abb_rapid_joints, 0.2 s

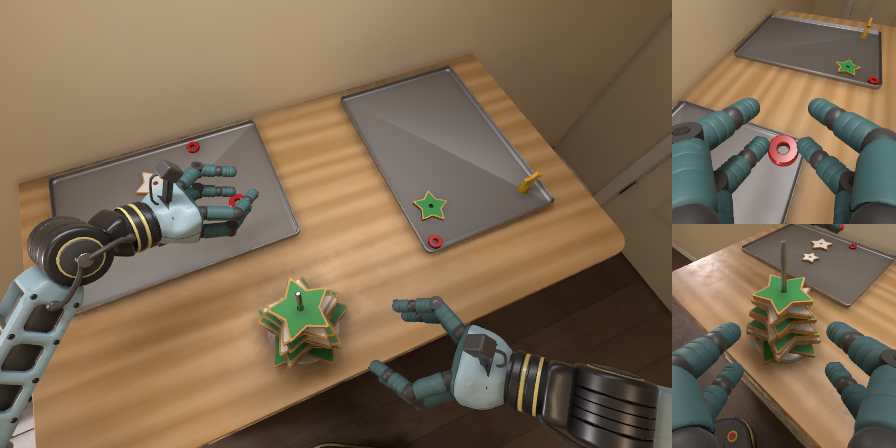R joints 95 47 -78 131 -96 40 -69, 391 65 179, 27 83 -48, 95 -31 0, 64, tips 19 -40 131, 19 40 131, -19 43 131, -19 -43 131. L joints 77 80 -63 98 -61 47 -122, 584 310 181, 67 -59 -44, -66 -75 0, 36, tips 19 26 131, 19 -26 131, -19 -20 133, -19 19 133. Torso joints 576. Base. Camera 302 151 668, 45 1 -89, 9 -100 4
T_ROB_R: MoveAbsJ [95.1,46.5,-77.9,130.6,-95.7,40.4,-68.8], vmax, fine, tool0;
T_ROB_R: g_MoveTo 63.7;
T_ROB_R: Set_thumb [18.6,-40.0,131.0];
T_ROB_R: Set_index [18.6,39.9,131.0];
T_ROB_R: Set_middle [-18.6,42.8,131.0];
T_ROB_R: Set_ring [-18.6,-42.8,131.1];
T_ROB_L: MoveAbsJ [77.5,79.8,-62.7,97.9,-60.6,47.3,-122.5], vmax, fine, tool0;
T_ROB_L: g_MoveTo 35.5;
T_ROB_L: Set_thumb [18.6,25.8,131.1];
T_ROB_L: Set_index [18.6,-26.0,131.0];
T_ROB_L: Set_middle [-18.6,-19.9,133.4];
T_ROB_L: Set_ring [-18.6,18.9,132.9];
Set_torso [575.9];
Set_base [0.0,0.0,0.0];

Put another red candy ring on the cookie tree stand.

T_ROB_R: MoveAbsJ [95.1,46.5,-77.9,130.6,-95.8,40.4,-68.8], vmax, fine, tool0;
T_ROB_R: g_MoveTo 64.0;
T_ROB_R: Set_thumb [18.6,-40.2,131.0];
T_ROB_R: Set_index [18.6,40.2,131.0];
T_ROB_R: Set_middle [-18.6,42.9,131.0];
T_ROB_R: Set_ring [-18.6,-43.1,131.7];
T_ROB_L: MoveAbsJ [77.3,82.0,-59.3,99.3,-49.4,56.4,-132.2], vmax, fine, tool0;
T_ROB_L: g_MoveTo 35.8;
T_ROB_L: Set_thumb [18.6,25.9,131.2];
T_ROB_L: Set_index [18.6,-26.2,131.1];
T_ROB_L: Set_middle [-18.6,-14.8,132.2];
T_ROB_L: Set_ring [-18.6,14.7,131.7];
